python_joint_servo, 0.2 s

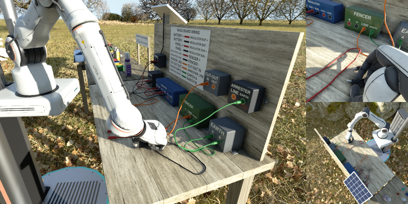R joints 39 51 102 -102 -60 90, 535 -155 -2, -18 38 -91, 90 43 0, 5, tips 25 48 154, 25 85 156, 9 62 105, -14 57 94, -30 55 85. Torso joints 591. Base. Camera 520 -806 495, 6 91 -42, 100 -7 0
arm.servo_j([0.674, 0.891, 1.774, -1.781, -1.044, 1.565])
arm.gripper.move(0.005)
arm.move_thumb(0.025, 0.048, 0.154)
arm.move_index(0.025, 0.085, 0.156)
arm.move_middle(0.009, 0.062, 0.105)
arm.move_ring(-0.014, 0.057, 0.094)
arm.move_little(-0.030, 0.055, 0.085)
torso.move(0.591)
base.move(0.000, 0.000, 0.000)

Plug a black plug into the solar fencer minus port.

arm.servo_j([0.674, 0.896, 1.774, -1.778, -1.043, 1.562])
arm.gripper.move(0.000)
arm.move_thumb(0.024, 0.051, 0.154)
arm.move_index(0.025, 0.081, 0.156)
arm.move_middle(0.009, 0.061, 0.105)
arm.move_ring(-0.014, 0.057, 0.093)
